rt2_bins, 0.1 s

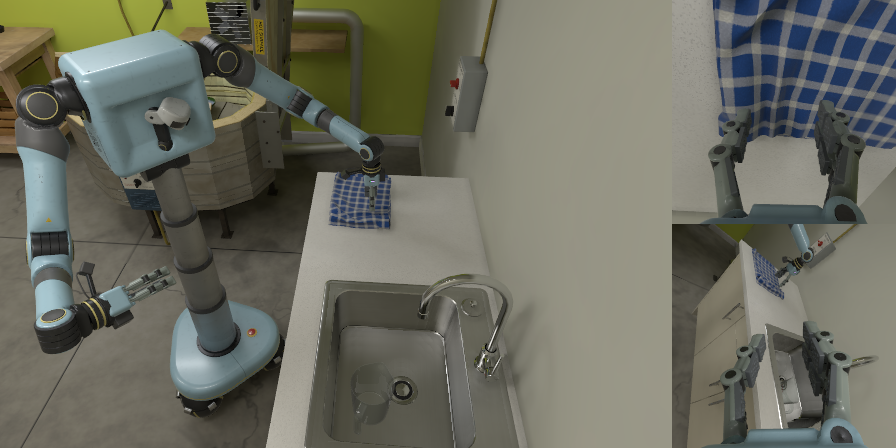R 474 -207 1243, -19 95 -25, 55 32 77, 41. L 349 579 967, 3 4 -100, -76 65 1, 67. Camera 1243 -340 2031, -56 47 -68, 65 76 -1

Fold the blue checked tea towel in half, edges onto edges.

0 128 128 128 128 128 128 155 128 128 121 128 128 128 90
